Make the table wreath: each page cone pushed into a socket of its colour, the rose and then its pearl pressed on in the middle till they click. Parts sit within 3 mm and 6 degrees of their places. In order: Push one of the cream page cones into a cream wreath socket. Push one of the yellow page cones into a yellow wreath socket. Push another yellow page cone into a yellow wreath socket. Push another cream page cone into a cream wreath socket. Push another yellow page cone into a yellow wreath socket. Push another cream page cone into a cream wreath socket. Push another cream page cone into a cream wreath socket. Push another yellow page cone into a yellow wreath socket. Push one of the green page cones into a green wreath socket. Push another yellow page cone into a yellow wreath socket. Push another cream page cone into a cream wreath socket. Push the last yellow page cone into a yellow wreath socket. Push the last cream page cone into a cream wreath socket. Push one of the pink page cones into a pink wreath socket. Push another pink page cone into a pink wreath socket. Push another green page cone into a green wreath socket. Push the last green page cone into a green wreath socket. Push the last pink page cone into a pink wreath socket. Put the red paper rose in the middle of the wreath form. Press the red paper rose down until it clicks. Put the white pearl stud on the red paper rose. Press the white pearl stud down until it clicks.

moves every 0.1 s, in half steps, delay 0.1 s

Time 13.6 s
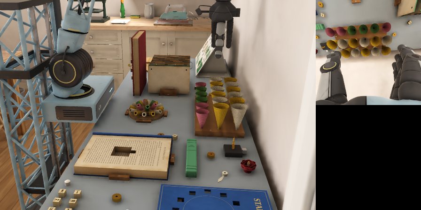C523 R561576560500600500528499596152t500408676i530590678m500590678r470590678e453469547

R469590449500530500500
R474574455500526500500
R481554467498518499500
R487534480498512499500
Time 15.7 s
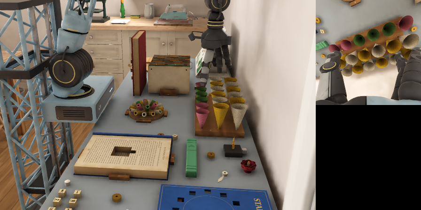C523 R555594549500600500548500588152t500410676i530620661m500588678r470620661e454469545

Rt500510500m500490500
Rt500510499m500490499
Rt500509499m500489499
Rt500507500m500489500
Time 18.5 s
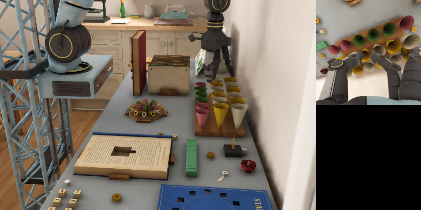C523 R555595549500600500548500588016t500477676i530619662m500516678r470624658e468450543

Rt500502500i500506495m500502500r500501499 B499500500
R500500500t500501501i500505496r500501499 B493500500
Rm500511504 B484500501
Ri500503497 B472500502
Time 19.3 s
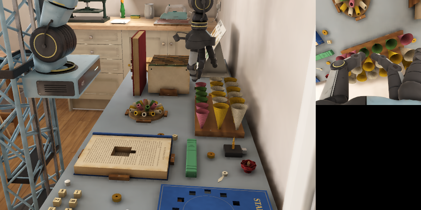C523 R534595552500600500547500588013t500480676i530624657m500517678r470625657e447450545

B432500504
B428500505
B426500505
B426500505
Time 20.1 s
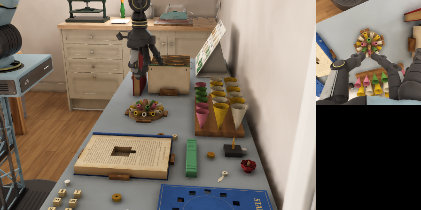C523 R478595558500600500545500589013t500480676i530624657m500517678r470625657e392450549

B452500503
B462500502
B472500502
B483500501
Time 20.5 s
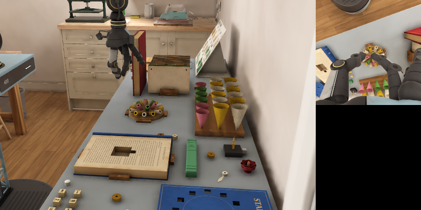C523 R461595559501600500545500590013t500480676i530624657m500517678r470625657e375450550

hold
hold
hold
hold
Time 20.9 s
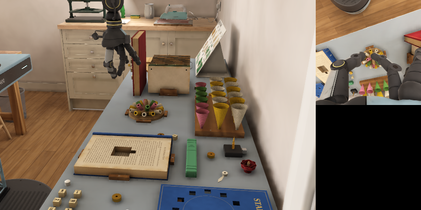C523 R460595560500600500544500590013t500480676i530624657m500517678r470625657e374450550

hold
hold
R511500503501500498500
R527498508499500496500
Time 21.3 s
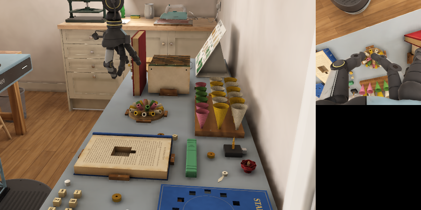C523 R461595560501600500545500590013t500480676i530624657m500517678r470625657e374450550

R556498515497500491500
R581496522496502486500
R609496533497500480500
R626494540497500476500
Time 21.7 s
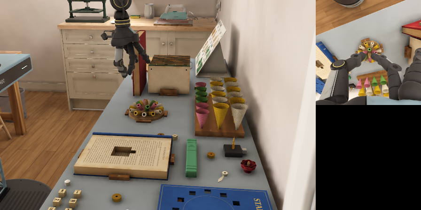C523 R476594564509600498545498589013t500480676i530624657m500517678r470625657e381454552

R632494546495498474500
R636494549493496473500
R636496549492494472500
R635498551492494472500
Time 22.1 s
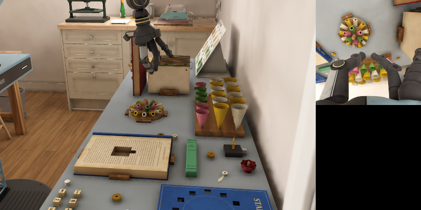C523 R503593573525597494542494590013t500480676i530624657m500517678r470625657e393461559

R635500553490492472500
R635502553487492473500
R634508555485488473500
R632516554481486473500
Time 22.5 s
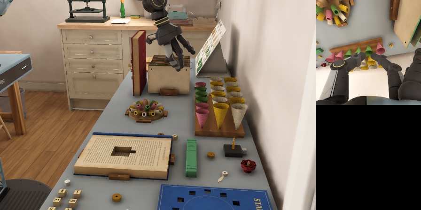C523 R531594583541590489536495593013t500480676i530624657m500517678r470625657e405472570

R629526551475480474500
R625538550468478476500
R610544543465478479500
R590544533465480483500
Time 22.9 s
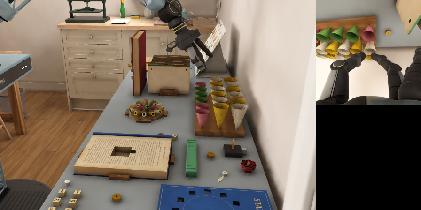C523 R555600593556580478524510597013t500480676i530624657m500517678r470625657e418490586

R563534521474484488500
R538524513484490491500
R517510505
R505504504497498497500
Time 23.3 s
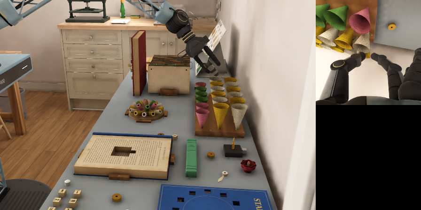C523 R565605596562574473517521596013t500480676i530624657m500517678r470625657e422500595

hold
R499500496
hold
hold
R499510496501500498500
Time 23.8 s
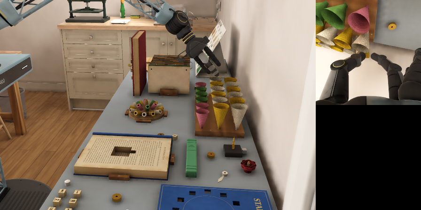C523 R565605596562574473517521596013t500480676i530624657m500517678r470625657e422500595

R500520494
R500526494
R499524496t500502500m500498500
R497520495t500505500m500495500
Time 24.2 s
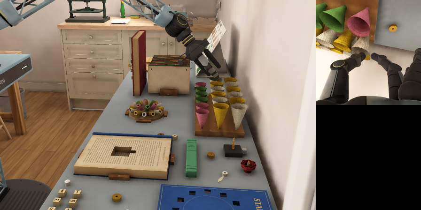C523 R565609595563573473517521596013t500480676i530624657m500517678r470625657e423502596

R499516496t500505500
Rt500505500m500495500
Rt500505500m500495500
Rt500505500m500495500
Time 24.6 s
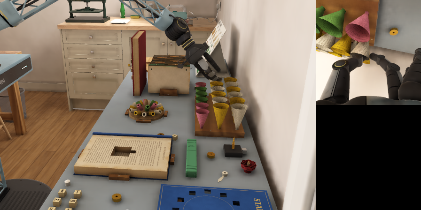C523 R565612594563573473517521596003t500485676i530624657m500512678r470625657e423503597

Rt500505500m500495500
Rt500502499i500499501m500496498r500499501
R500498500t500504498i500495505m500492496r500495504
R500490500t500507496i500493506m500488494r500493506
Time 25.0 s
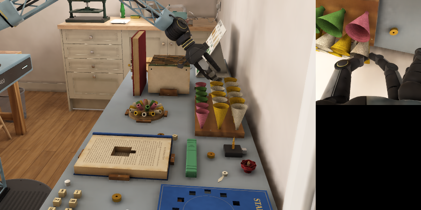C523 R565612594563573473517521596000t500488676i530624657m500510679r470624657e423503597

R500474500i500493506m500489495r500493506
R498444499501498502500t500508497i500492506m500488495r500492506
R496418499500494506500i500492506r500492506
R492402491499488516500i500492506r500492506
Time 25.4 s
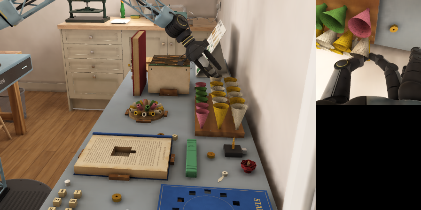C523 R565602594562574474515521597000t500489676i530614666m500509678r470614666e422497593

R485400487498482527500i500492505r500492505
R475414474497476537500i500492505r500492505
R452452458496470549500
R435486445494464557500i500494504r500493504
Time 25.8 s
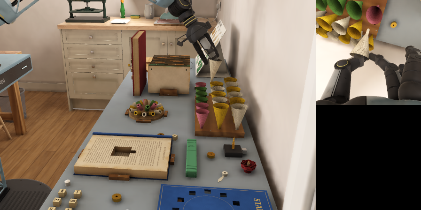C523 R558586590547586480495525597000t500489676i530605672m500509678r470605671e421490574

R422518433494460563500
R410540423494458569500
R407570433495460574500i500500499r500496502
R412594453494464575500
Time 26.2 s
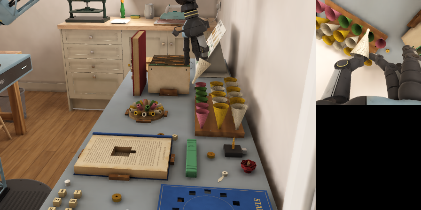C523 R541593576510598484457519588000t500489676i530601674m500509678r470600674e426495559

R430602483494472567500e567616514
R450600506494482557500i500496502r500498501e562624550
R466588521493488546500i500494503e554628570
R478576525493492538500e546630562
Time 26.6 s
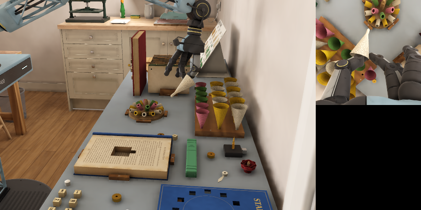C523 R529611576475595480440501580000t500489676i530599675m500509678r470597676e438517565

R487560521493494529500
R494540513496498520500
R495524511
R496510505499500504500
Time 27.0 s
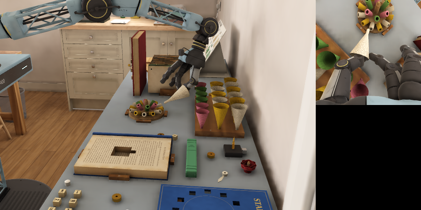C523 R527620579462589477438494578000t500489676i530596676m500509678r470597676e443535572

hold
hold
hold
hold
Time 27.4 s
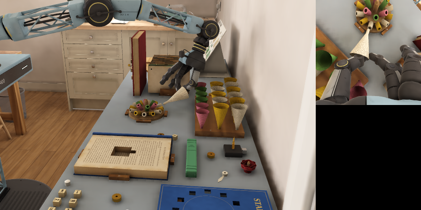C523 R527620579461589476438494578000t500489676i530596676m500509678r470597676e443536572

R501500498
hold
R496500499
R493502502
R493502502
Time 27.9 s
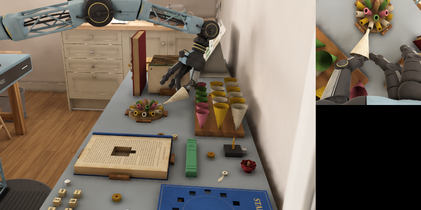C523 R526621579461589476438494578000t500489676i530596676m500509678r470597676e443535572

R496502501
R492504498
R489504495
R489504495
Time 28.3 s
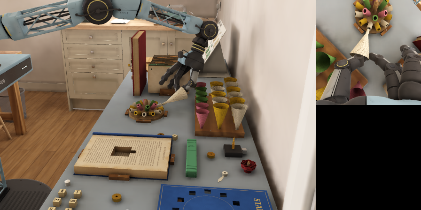C523 R525622579461589476438494578000t500489676i530596676m500509678r470597676e442532571

R491504495
R491504495
R489504495
R489502495
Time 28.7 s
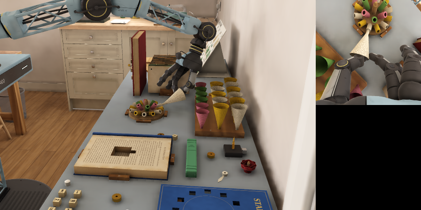C523 R523622578461589476438494578000t500489676i530596676m500509678r470597676e442529570

R489504495
R489502495
R491502495
R493502496
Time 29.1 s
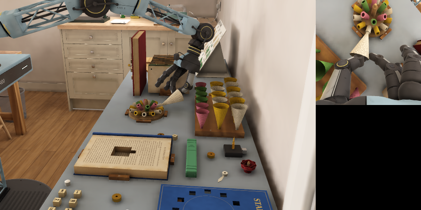C523 R521623577461589476438494578000t500489676i530596676m500509678r470597676e441526569

hold
hold
hold
hold
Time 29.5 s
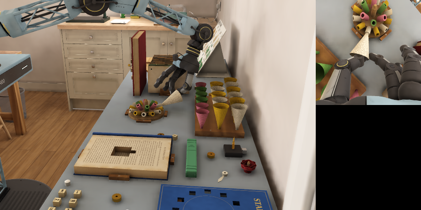C523 R520623577461589476438494578000t500489676i530596676m500509678r470597676e441525569

hold
hold
R499498502
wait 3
Rt500505498i500499500m500492497
R498500499t500501499i500499500m500498499
Rt500499500i500501500m500501500
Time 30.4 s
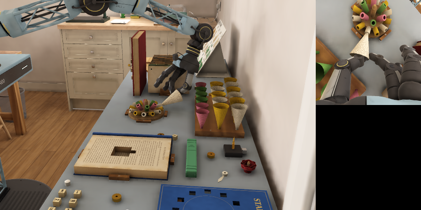C523 R520623577461589476438494578000t500488676i530595676m500510678r470597676e441525569

Ri500501500
Rt500499500m500501500
Rt500499500
Rt500496500m500504500
R500500500t500493500i500512494m500507500r500511494
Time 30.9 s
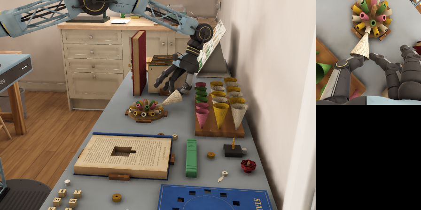C523 R520623577461589476438494578002t500486676i530596676m500511678r470597676e440525569

R505496504t500494500i500517490m500506500r500517490
R512492508i500516490r500516490
R521486513501498498500i500513491r500514490
R528478512501498496500i500513490r500512490
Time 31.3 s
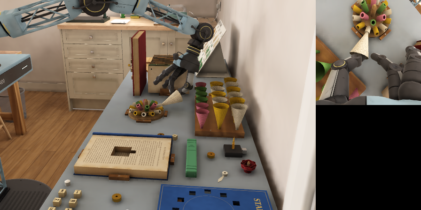C523 R522622578461589476438494578013t500481676i530612667m500517678r470612667e441528570

R533462502500494485500i500510492r500510492
R540446485500494473500i500507494
R555430470495498455500
R575426466492506441500r500501499
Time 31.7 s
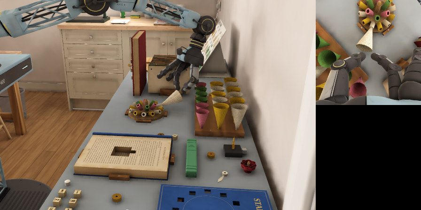C523 R531612576478594474436506576013t500480676i530624658m500517678r470624658e438518570

R597432477492518429500
R608444495494528423500
R609458526501536421500
R605472554509538421500
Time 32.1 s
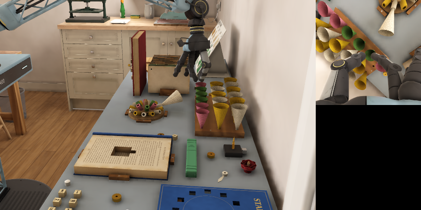C523 R550602574515594470456533583014t500480676i530624657m500517678r470624657e430504573

R596486570518536426500
R591498573521534431500
R582514568521530435500
R575530558522524442500
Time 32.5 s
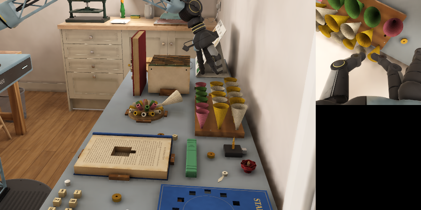C523 R570599586550582471497534594014t500480676i530624657m500517678r470624657e428505587

R557536540518516455500
R539532524511510470500
R521520515505504483500
hold
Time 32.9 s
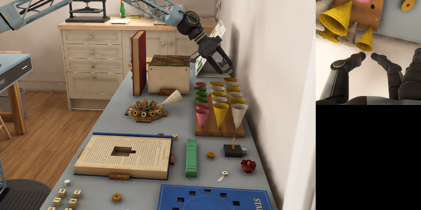C523 R581604594567569473516522596014t500480676i530624657m500517678r470624657e429513598

R502504501501500496500
hold
hold
hold
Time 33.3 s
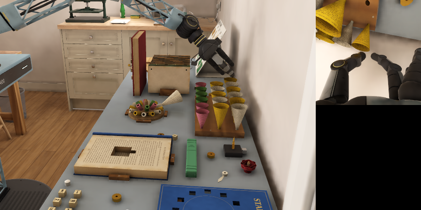C523 R581605594569567473517521596014t500480676i530624657m500517678r470624657e428514599

R499500496
R499504496
R499514496
R499522496
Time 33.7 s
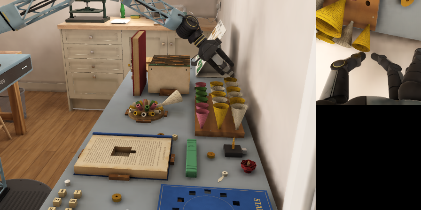C523 R581606594569567473517521596014t500480676i530624657m500517678r470624657e429514599

R499528496
R497524495t500504500m500496500
R497520495t500505500m500494500
R499512498t500505500
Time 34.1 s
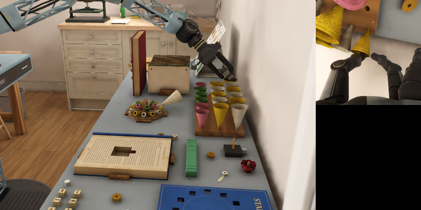C523 R581611593569567473517521596011t500482676i530624657m500516678r470624657e429516600

Rt500505500m500494500
Rt500505500m500494500
Rt500505500
Rt500502499m500497498
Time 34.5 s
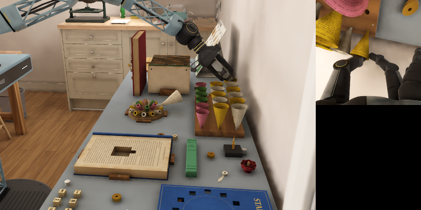C523 R581612593569567473517521596000t500487676i530624657m500510679r470624657e429517600

Rt500504498i500497502m500493496r500497503
R500492500t500506496i500493506m500489494r500493506
R500482500t500507497i500493506m500488495r500493506
R498462501499498504500i500492506r500492506
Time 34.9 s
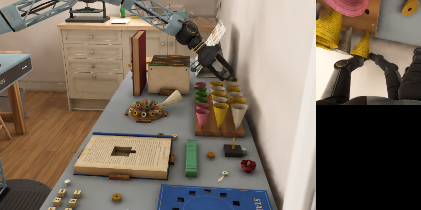C523 R581611593569567473517522596000t500488675i530620661m500509678r470620661e429516600

R493440504495498511500i500492506r500492506
R479424506493492523500i500492506r500492506
R463422512490484539500t500507497i500492505r500492505
R451424510491476550500i500492505r500492505
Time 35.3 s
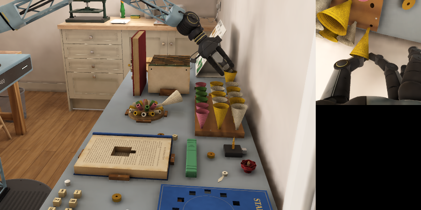C523 R578599594563573473511527596000t500488676i530611668m500508678r470611668e428508591

R439438507494468557500i500492505r500492505
R427452501495460559500i500492505r500492505
R416468494496452563500
R405486490497444566500
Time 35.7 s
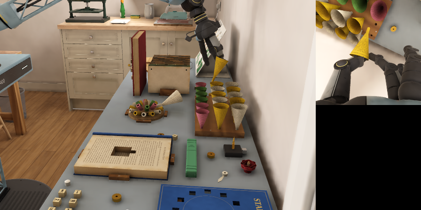C523 R564588595537591480476530592000t500488675i530602674m500508678r470602673e429504578

R396504486500438569500
R386522483504432570500
R382540481508430571500
R383560486512430570500
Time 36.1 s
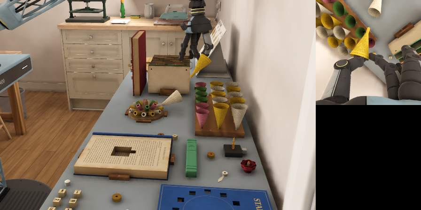C523 R542589593501599488429509570000t500488675i530599675m500508678r470600675e432506568

R389576494513434567500
R399590501515440561500
R412596509515448555500
R434588510513460546500
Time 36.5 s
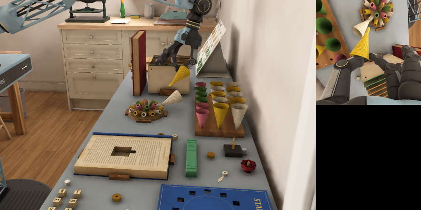C523 R520604592465593489410469532000t500488675i530599675m500508678r470600675e438518565

R454570507512470535500
R472548504510480522500
R483528501507488512500
hold
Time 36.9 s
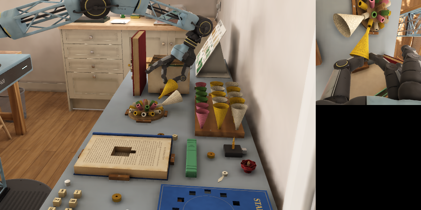C523 R512617593448584487415449510000t500488675i530599675m500508678r470600675e442529566

R498504501
hold
R499500502
R500500500
